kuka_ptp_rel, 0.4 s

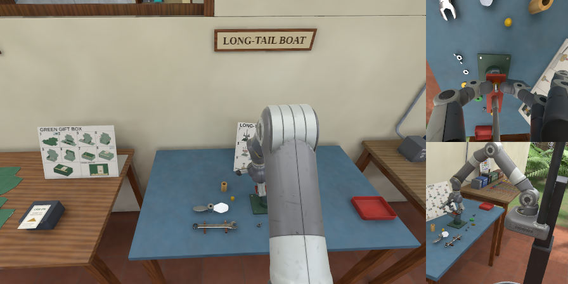R joints 0 43 -6 98 -18 41 -10, 649 -88 140, 7 -15 -99, 100 2 7, 11, tips 0 -19 159, 30 119 162, 0 15 161, -30 125 157. Torso joints 806. Base. Camera 26 154 927, 78 -2 -63, -3 -100 0

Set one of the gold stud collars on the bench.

PTP_REL {A1 0.00, A2 -0.35, A3 0.00, A4 0.02, A5 -0.09, A6 0.38, A7 -0.17}
GRIP(0.0)
SET_thumb({thumb_x 0.0, thumb_y 5.7, thumb_z -2.2})
SET_index({index_x 0.0, index_y -8.7, index_z 7.5})
SET_middle({middle_x 0.0, middle_y -0.6, middle_z -1.4})
SET_ring({ring_x 0.0, ring_y -7.6, ring_z 5.6})
